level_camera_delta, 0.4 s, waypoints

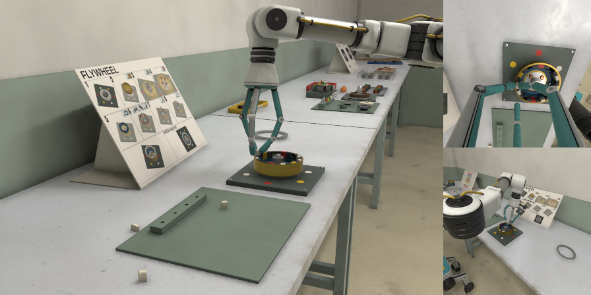R 87 292 1065, -4 99 -13, 66 -7 -75, 31, tips 0 -10 200, 8 5 200, -40 24 199. Base. Camera 356, 0 26 96, 100 0 0

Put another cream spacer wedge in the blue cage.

R500504500500500500496t500502499i498497499m500500500 B500501500
